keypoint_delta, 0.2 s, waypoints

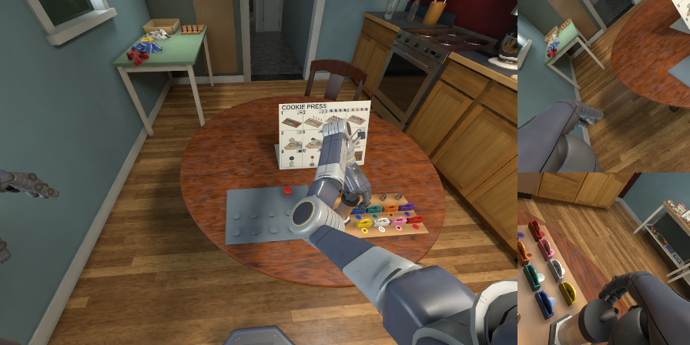R 312 567 417, 1 100 -1, 57 -2 -82, 64, tips 15 8 125, 24 87 126, 7 86 126, -10 41 58, -22 40 53. L -390 309 179, 0 100 0, 8 0 -100, 96, tips 15 12 123, 21 -106 124, 4 -106 125, -13 -107 122, -28 -104 102. Base. Camera 1472, 0 73 68, 100 0 0

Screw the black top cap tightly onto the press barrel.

R500501499492500487511500515t500501500i499497500m500499500r500499505l501500504 L500500500 B500500500
